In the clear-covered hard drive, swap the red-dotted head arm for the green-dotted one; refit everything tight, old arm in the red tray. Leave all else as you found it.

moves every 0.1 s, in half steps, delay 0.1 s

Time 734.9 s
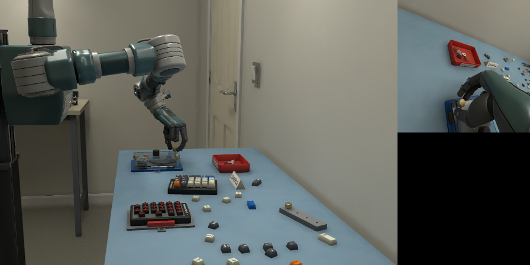C511 R479585612500600500595500470021t515529624i524565626m507565626r490540566l479539560e480512542

R504502493500402500500
R496498499500398500500
R494500501500398502500
R498502500502402502500e505536401
R502502500502420500500
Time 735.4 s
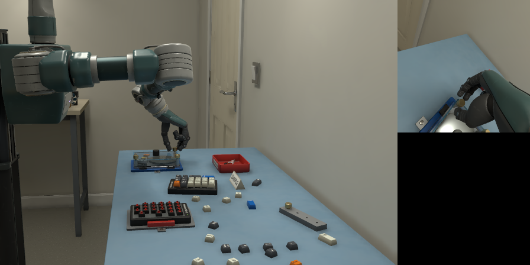C511 R479585612500600499586500552021t515529624i524565626m507565626r490540566l479539560e483511522

R502504498502442500500
R500500502502468500500
hold
hold
hold
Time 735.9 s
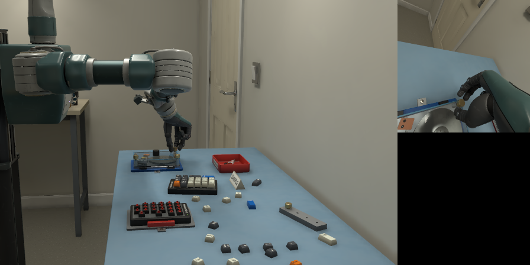C511 R480585611500600501554499584021t515529624i524565626m507565626r490540566l479539560e483515510

hold
hold
R498502502
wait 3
R496500501498502500500t500505500i500493500m500494500
R496500501498504500500
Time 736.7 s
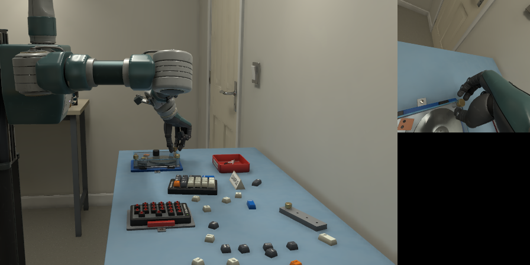C511 R480586611500600501554499584021t515529624i524565626m507565626r490540566l479539560e483515511

R498500502500506500500t500505500i500493499m500494499
R500500502500508500500t500505500i499492499m500494499
R498500502500514500500t499500500m500499500
R498500502500524500500t500502499i499498499m500499499
R498500502500540500500t500507497i499498498m499497498r500501498l500501498
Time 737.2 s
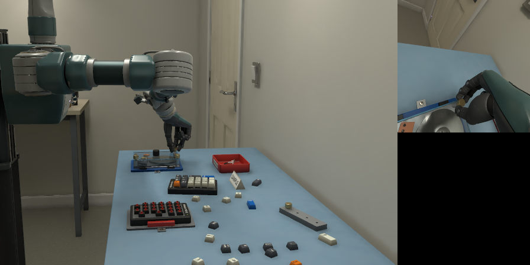C511 R480586611500600500560500580010t515533625i524557626m507559626r490540566l479539560e483516512

R498500502500560500500t501512496i499496498m499495497r500500497l500500497
R498500502500580500500t501508498i499497499m500496499
R498500502498596498500r500500497l501500497
R500498502498604498500i499496499r500500497
R500500502498606500500t502509497i499495498m499496498r500500497l501501497
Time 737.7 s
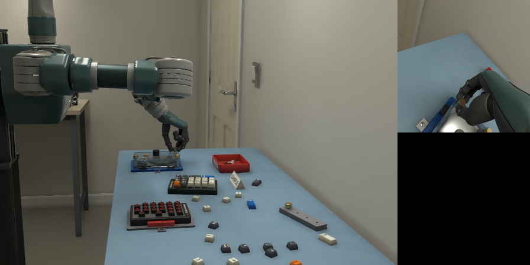C511 R480586611500600501598500521008t515534624i524557625m507559625r490540563l479539556e482522530

R500500502500604500500t502510497r500500497
R500498502500604498500t502511497m499495498r500500497l500500498
R500498502498604500500m500496498l500500498e476504573
R500500502500606500500r500501498l500500498e476470573
R500498502500606500500l500501498e477458559
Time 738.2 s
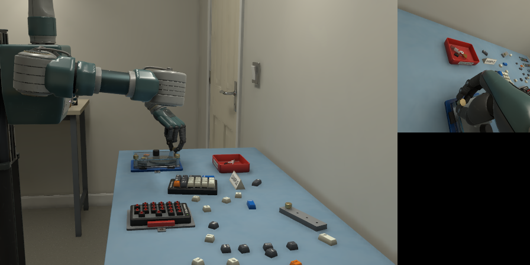C511 R480586612500600500578501438007t515535624i524556625m506558625r491540559l479540553e478527547

R500498502500606500500e479466551
R500498502500604500500t502509497i499495498m500494498r499501499e482482539
R500498502502604500500e487494522
R502498500502604498500i498494498r499501499l500501499
R500498500502604498500
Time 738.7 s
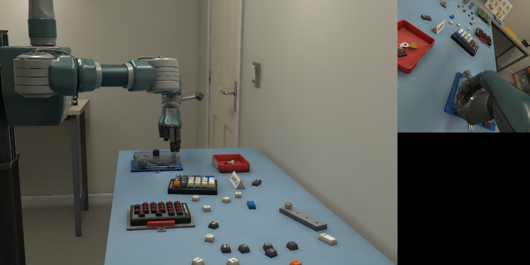C511 R480586612500600500492500400007t515536624i524558625m506560626r490541557l479541551e473521559

R500500500502606500500
R500500500502606500500t501507498m500493497r500502499
R500500502502604498500
R498500502502604498500
R498500502504604499500
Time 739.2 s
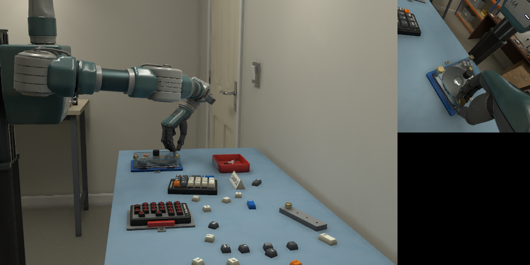C511 R480586612500600499413500451007t516536624i524558625m506559625r490543556l478542551e476527552

R498500502504606499500
R498500502502606498500
R498500502502604500500
R498500502504594501500
R498500502504582499500e505488417
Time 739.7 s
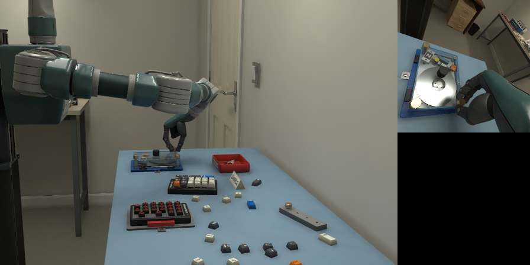C511 R480586611500600499410500544008t516535624i524557625m506558625r490543556l478542551e482530526

R498500502502562500500t499508497i499495498m500496498
R498498502500540500500t499509497
R498498502500520500500
hold
Rt501510497
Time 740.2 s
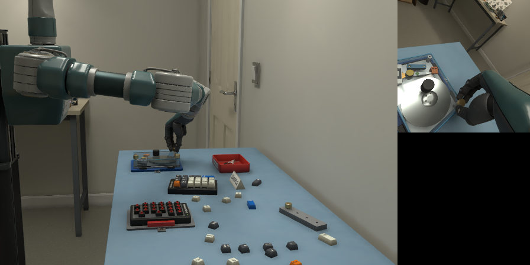C511 R480586611500600500442500582008t515535624i524557625m507558625r490543556l478542551e483527513

hold
Rt501507498i499496499m500496498
R498498502500498500500t500502500i500499500m500499500
R498498502500496500500t500499500i500501500m500501500
R497498503500490500500t500499500i500501500m500501500
R498498502500482500500t500498500i500502500m500502500
R500498502500464500500t500498500i500502500m500503500
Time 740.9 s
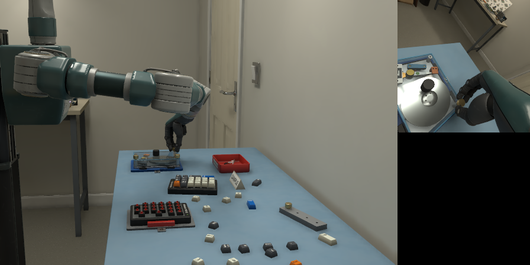C511 R480585611500600500439499580011t515533624i524558625m507559625r490543556l478542551e483528514

R500498502498442500500t500496500i500504500m500504500
R499500504498420498500t500498500
R499500504498406498500
R497498503498400500500i500502500m500502500r500499502l500499501
R497498503498398500500t500499500i500502500r500498506l500498505
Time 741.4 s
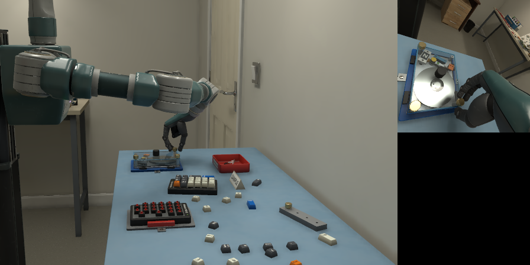C511 R480585612500600501403500523018t515530624i524563625m507564625r490543556l478542551e481529535

R498500502498396500500r500498504l500498504
R498500500498396500500r500497504l501499506
R498498500498398498500r500498504
R500498500498398498500l501500504
R500500500497398497500l500500502
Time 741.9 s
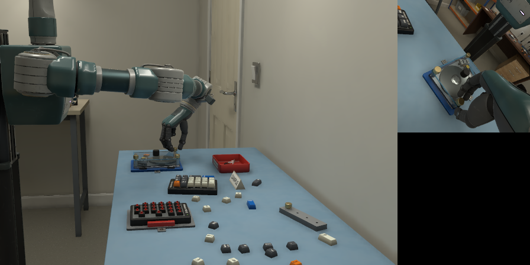C511 R480585612500600501425501434021t515529624i524564625m507565625r490539563l479539557e474525555

R498500500498398498500r500500502
R496500499498398500500r500501501l500500501
R497498497498398500500r500501501
R497500497498398500500r500501501
R498500498500400500500
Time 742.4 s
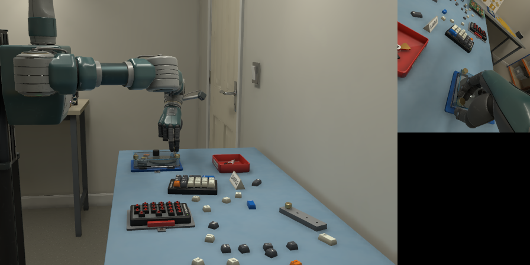C511 R480585612500600500511500401021t515529624i524564625m507565625r490540565l478539560e473517558

R498500498500400500500
R497498497498398500500
R496498499498398502500
R496500499500400502500
R497500497500400500500
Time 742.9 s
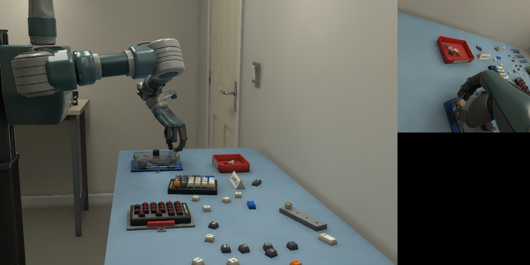C511 R480585612500600500583500444021t515529624i524564625m507565625r490540566l479539560e476508551

R497498497500400500500e540598388
R498498498500400500500
R506504491500402500500
R498498500500398500500e509510402
R496502501500402502500
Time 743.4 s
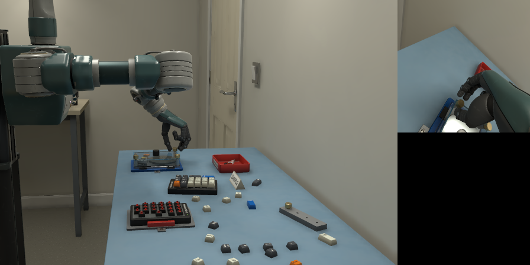C511 R480585611500600500590500543021t515529624i524564625m507565625r490540566l479539560e483516521

R500502500502420500500
R500500502502440500500
R500502502502468500500
R500500502
hold
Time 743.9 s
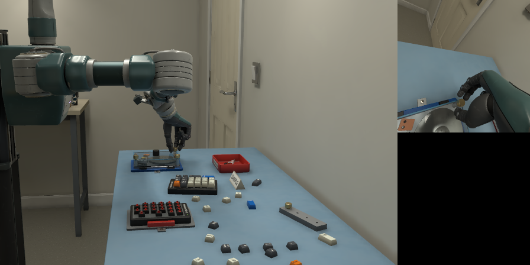C511 R480585611501600501554499584021t515529624i524564625m507565625r490540566l479539560e483515510

hold
Rt500503500i500497500m500497500
R498500502498504502500t500505500i500495500m500495500
R498500502498506502500i500495500m500495500
R498500502500508500500t500504500i500495500m500494500
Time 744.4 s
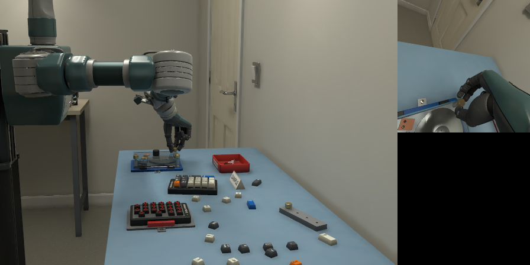C511 R480586611500600500556500583014t515532624i524561625m507562626r490540566l479539560e483515510

R498500502500514498500t500504500i500495500m500494500
R498500502500524500500t500499500i500494500m500497500
R498502502500542500500t500503499i499498499m499498499
R496502501500560500500t501508497i498497498m499496497r500500498l500500498
R496502501498580500500t502513496i498497498m499495497r500500497l501500497
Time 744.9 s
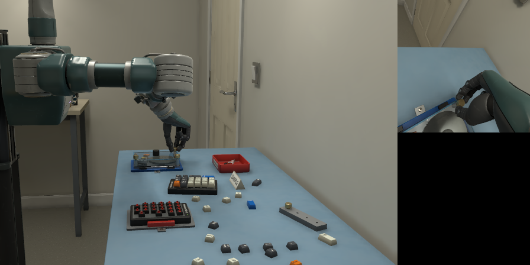C511 R480586611500600501579500561009t515534624i524557626m506558626r490540566l478539559e483518516

R498500502498596500500i499495498
R499500504500604498500t502510497r500500497l501501497
R499500504500604498500r500500497
R500498502498604500500l500500498
R502498502498606500500r500500497l500500498
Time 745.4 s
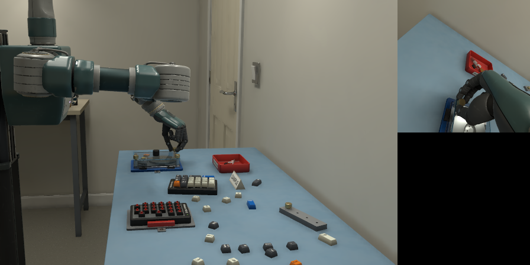C511 R479586611500600501598500482008t515535624i524557625m506558625r490540561l479540555e481524535

R500500502500606500500e474508576
R500498502500604500500r500501497l500501498e477466569
R502498502500604500500e479456561
R502498502500606498500l500501498e479470553
R502498502502606498500r500501498e482478537
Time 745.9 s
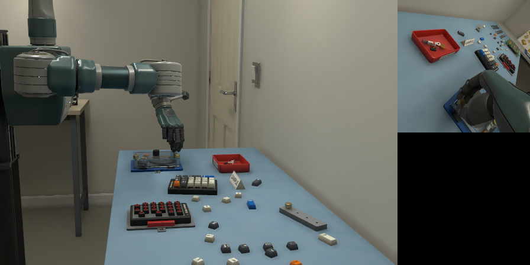C511 R479586612500600500531500405007t514535624i524557625m506558625r490541558l478541552e474522556

R502498502502604500500e486492526
R502498502502604500500
R500498500502606500500m500494497r499502499l500501499
R500500500504606501500
R500500500502606498500
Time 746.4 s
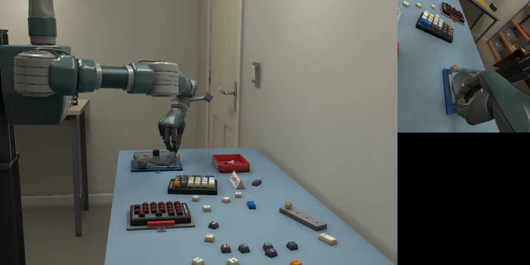C511 R480586612500600500446500416007t515536624i524558625m506559625r490542556l478542551e473523558

R500498500502604498500
R498500500502604500500i498493498
R498500500502604500500t501507498m500495498
R498500500502606500500t501508498
R498500500502606498500t500507498i498494498
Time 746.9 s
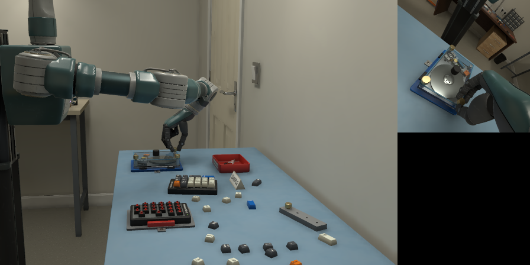C511 R480586611500600500400500507007t515535624i524558626m506558625r490543556l478542551e480530537

R498500502502602498500t500507498i498495498m500496499e516500397
R496500501502594500500t500506498
R496500501502582500500i499496498
R498500502502562500500m500497498
R498498502502540500500
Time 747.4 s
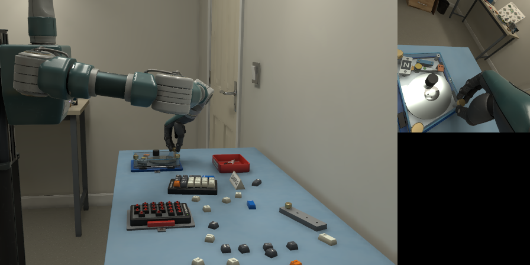C511 R480586611500600500435500576008t514534624i524557625m506558625r490543556l478542551e483528515

R498498502500520500500
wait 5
R497498503
hold
hold
R497496503500498500500t502506498i499497499m500498499
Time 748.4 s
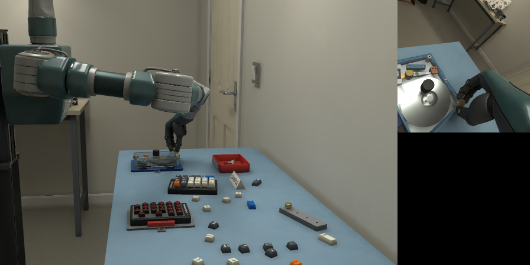C511 R480586611500600500442500582008t514534624i524557625m506558625r490543556l478542551e483527513

R498496502500496500500t501502500i500499500m500499500
R498496502500490500500t500499500i500501500m500501500
R498496502500482500500i500501500m500502500
R500498502500464500500t500498500i500502500m500502500
R500498502498442500500t500498500i500502500m500503500
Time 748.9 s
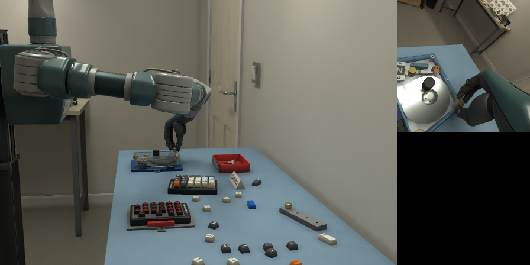C511 R480585611500600501430500571012t515532624i524559625m506560625r490543556l478542551e483528516

R499500504498420500500t500497500i500504500m500503500
R499500504498406500500m500503500
R499500504498400500500i500502500
R498498502498398500500i500501500m500502500r500498504l501498503
R498498502498398500500i500501500r500499504l501497504
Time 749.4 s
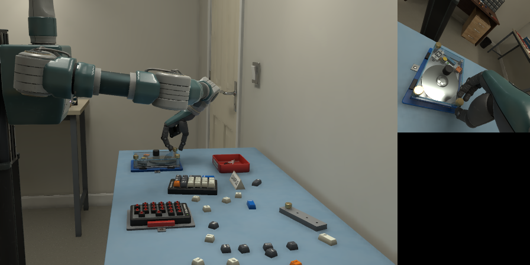C511 R480585612500600501400500504018t514530624i524563625m506563625r490543556l478542551e481529535

R498500502498398498500i500502500r500498507l500498504
R498500502498398498500r500500504l501498503
R500498500498398498500l501498503
R500498498498398498500t501499500r500500502l501499503
R498500498498398500500r500500502
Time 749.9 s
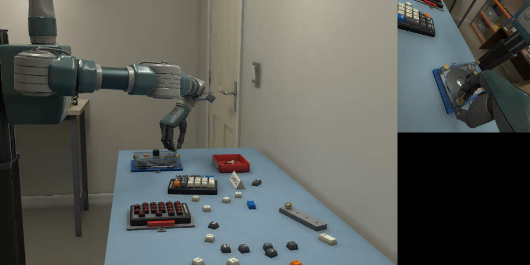C511 R480585612500600501447501415020t515529624i524565625m506565625r490541563l479538557e473523557

R497500497498398500500r500500502
R497500497498398500500r500500502l500500501
R498500498498398500500
R498498500500398500500r500499501l500501501
R496498499500398500500r500499501
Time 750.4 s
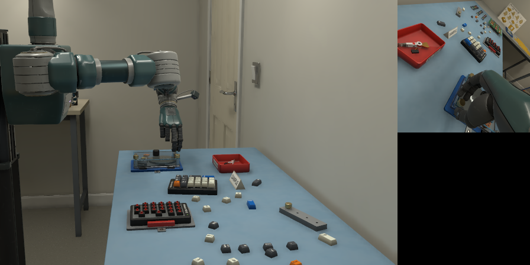C511 R480585612500600500539500408021t515529624i524565625m506565625r490541565l478538559e474514557

R497500497500400500500
R497500497498400500500
R497500497498398500500
R496498499500398500500
R497498497500400502500e541600386
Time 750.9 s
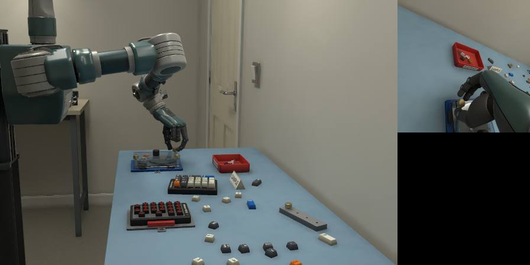C511 R480585612500600500595500469021t515529624i524565625m506565625r490540566l478539559e477505548

R498498498500400502500
R506504491500402500500
R498498500500398498500e508510404
R494502501500402500500
R500504500502420502500
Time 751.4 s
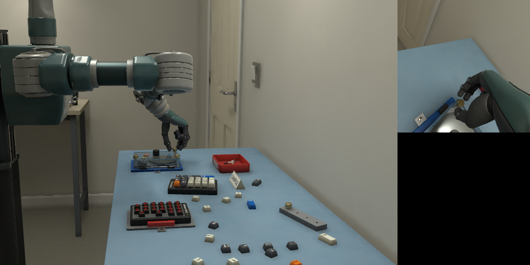C511 R480585611501600499575500566021t515529624i524565625m506565625r490540566l478539559e483517516

R502502500502442502500
R500502502502468500500
hold
hold
hold
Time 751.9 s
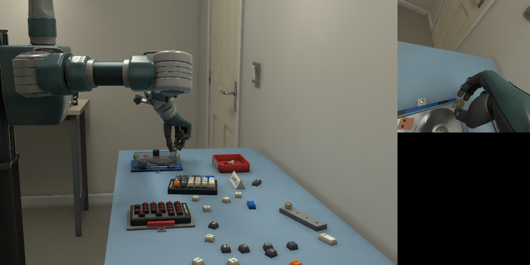C511 R480585611501600501554499584021t515529624i524565625m506565625r490540566l478539559e483515510

hold
hold
R498502502
hold
R498502502498500500500
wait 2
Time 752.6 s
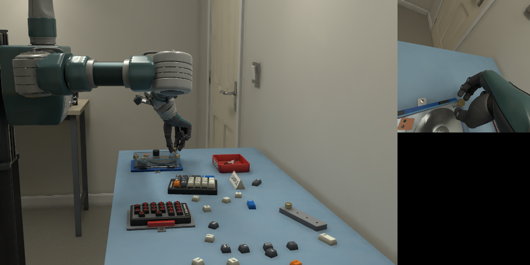C511 R480586611500600500554500584021t515529624i524565625m506565625r490540566l478539559e483516510

R498498500500502500500t500505500i500496500m500495500
R498498500500504500500
R498500502500506500500i500496500m500495500
R497500503500508500500t500504500i500495500m500495500
R497500503500514500500t500504500m500495500
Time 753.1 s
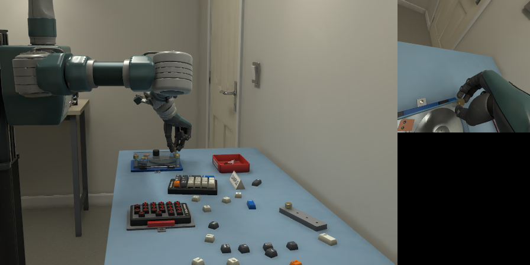C511 R480586611500600500557500582012t515533624i524561625m506560625r490540566l478539559e483516511

R498500502500522500500t500499500i500495500m500497500
R496500501500540500500t500501500i499499500
R496502501500560500500t501506498i499498499m500497498r500500499
R498502502498582500500t501511496i499497498m500495497r500500497l501500498
R498500502498596500500t501513496i499495498m500494497
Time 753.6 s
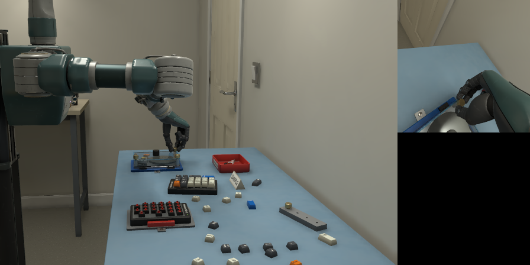C511 R480586611500600501584500555009t515534624i524558625m506558626r490540566l478539559e483519516

R497500503500604498500r500500497l501500497
R499498504500606498500t501511497r500500497
R499498504498604500500t502511497l501500498
R499500504498604500500r500500497l500500498
R500500502500604500500e476502573
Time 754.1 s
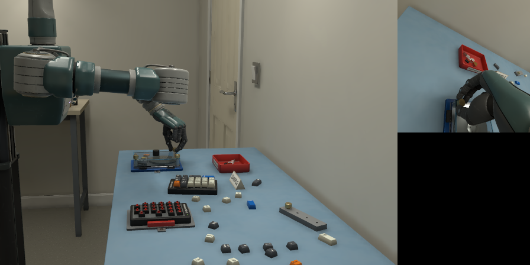C511 R479586611500600500593500463008t514535624i524557625m507558625r490540561l479539556e480526539

R502498502500606500500r500500497l500500498e477464569
R502498502500606500500e477458561
R502498502500606498500r500501497l500501498e479468551
R502498502500606498500e481482541
R502498502502606500500e487494524
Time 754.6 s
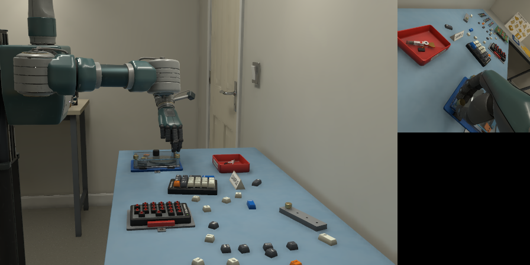C511 R479586612501600500521499402008t514535624i524557625m507558625r490540558l479540553e474521556

R502498502504604501500t503511497m499493497r500501499l500501499
R502498500504604501500
R502500500502606500500
R500500500502606498500t502509497i498494498r499502499l500501499
R500500500502606498500
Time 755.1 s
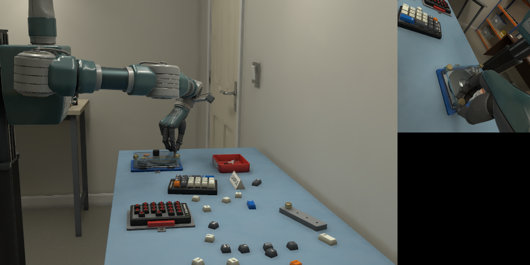C511 R480586612500600499431500427007t515536624i524559625m506558625r490541557l478541551e473525557

R500500500502606500500
R500500500502606500500
R498500500502604498500
R498500500502604498500
R498500500504604501500
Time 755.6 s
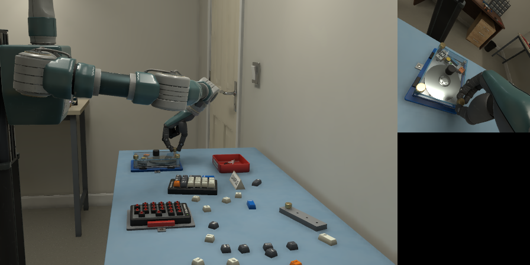C511 R480586611501600499403501526007t516535624i524559625m506557625r490543556l478542551e481530532

R498500500502596500500
R496500499502582500500t500509497m500496498e506486424
R496500501502560500500t501510497i499494498m500495498
R496498501502540500500t501507498i500497499m500496499
R498498502500522500500m500496498
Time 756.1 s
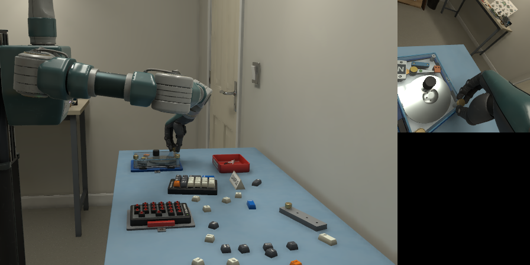C511 R480586611500600500438500578008t514535624i524557625m506558625r490543556l478542551e483528515

Rm500495498
Rt503508498
hold
hold
hold
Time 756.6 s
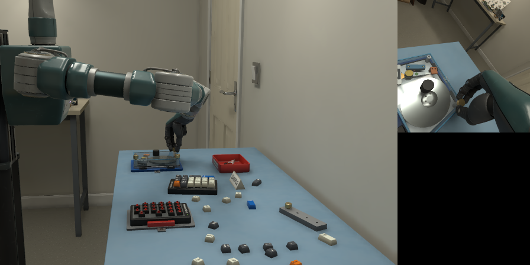C511 R480586611500600500443500582008t514534624i524557625m506558626r490543556l478542551e483527513

hold
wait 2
R498498502500498500500t501504499i499499500m500497499
R498496502500494500500t500499500i500499500m500499500
R497496503500490500500i500501500m500501500
R497496503500484500500t500498500i500501500m500502500
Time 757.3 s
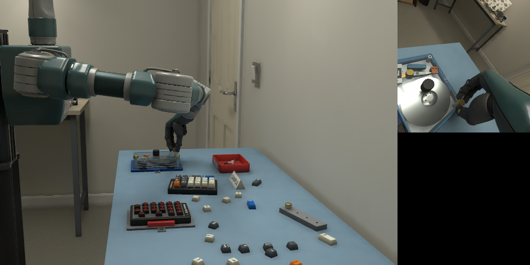C511 R480585611500600500440499580010t514533624i524558626m506558626r490543556l478542551e483527513

R498498502498464500500t500498500i500503500m500503500
R498500502498442498500t500498500i500503500m500503500
R499500504500420500500t500497500i500505500m500506500r500499504l501498503
R499500504498404500500m500504499l500499503
R499498504498398500500t501498500r500498507l501497504
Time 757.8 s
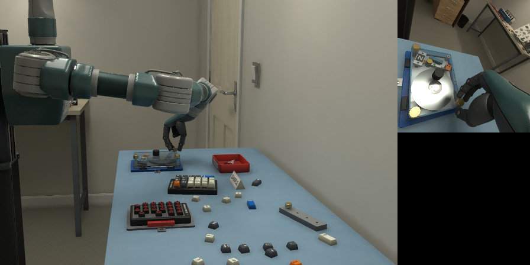C511 R480585611500600501405500532019t514530625i524563625m506564626r490542559l478541553e482529529

R497498503498398500500l501499505
R498498502498398500500r500500504l500500503
R498500500498396498500r500500502l500500503
R500498500498396498500r500500502
R500498500498396498500l501499502
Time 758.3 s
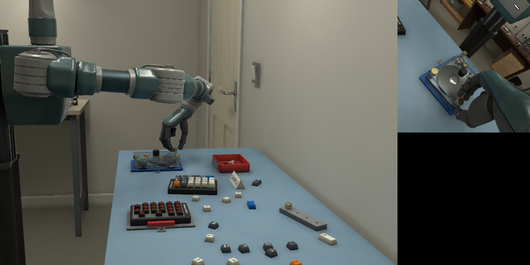C511 R480585612500600501420500440021t515529624i524564625m506565625r490541564l478539558e475525553

R498500500498398498500
R498500500498398498500r500499501
R498500498498398500500l500500501
R497498497498398500500
R497500497498398500500
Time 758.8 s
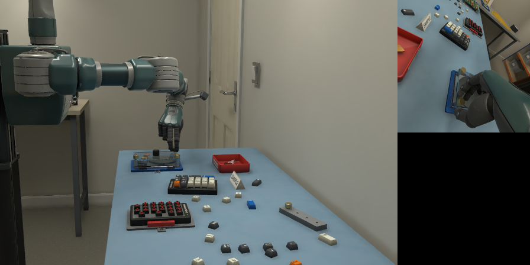C511 R480585612500600501503501400021t515529624i524564625m506565625r490540566l478539560e473518558

R496500499498398500500
R496500499500398500500
R497500497500400500500
R498500498500418500500
R498502500498440500500
